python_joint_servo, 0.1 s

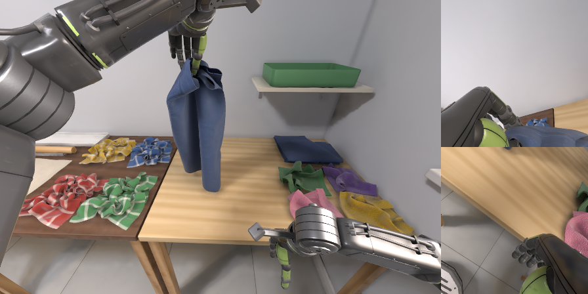R joints 61 48 -70 135 57 -98 80, 336 -144 820, -34 1 -94, 94 0 -34, 70, tips 15 4 124, 21 90 125, 4 89 125, -13 89 122, -28 92 108. L joints 124 9 -85 60 57 -97 65, 622 94 1261, 34 16 -93, -84 -38 -38, 2, tips 12 -30 123, 21 -47 124, 7 -48 126, -12 -47 122, -28 -89 109. Torso joints 336. Base. Head 2 32. Camera 117 2 1326, 85 3 -53, 4 -100 0
right.servo_j([1.059, 0.840, -1.228, 2.360, 0.992, -1.711, 1.391])
right.gripper.move(0.070)
right.move_thumb(0.015, 0.004, 0.124)
right.move_index(0.021, 0.090, 0.125)
right.move_middle(0.004, 0.089, 0.125)
right.move_ring(-0.013, 0.089, 0.122)
right.move_little(-0.028, 0.092, 0.108)
left.servo_j([2.172, 0.162, -1.479, 1.045, 0.994, -1.687, 1.127])
left.gripper.move(0.002)
left.move_thumb(0.012, -0.030, 0.123)
left.move_index(0.021, -0.047, 0.124)
left.move_middle(0.007, -0.048, 0.126)
left.move_ring(-0.012, -0.047, 0.122)
left.move_little(-0.028, -0.089, 0.109)
torso.move(0.336)
base.move(0.000, 0.000, 0.000)
head.move(0.036, 0.557)

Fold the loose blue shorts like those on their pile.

right.servo_j([1.059, 0.835, -1.228, 2.330, 0.995, -1.701, 1.370])
right.move_index(0.021, 0.089, 0.125)
left.servo_j([2.158, 0.145, -1.485, 0.999, 0.990, -1.665, 1.108])
left.gripper.move(0.000)
left.move_thumb(0.018, -0.056, 0.114)
left.move_index(0.019, -0.031, 0.116)
left.move_middle(0.005, -0.038, 0.120)
left.move_little(-0.027, -0.089, 0.110)
base.move(-0.036, 0.000, 0.000)
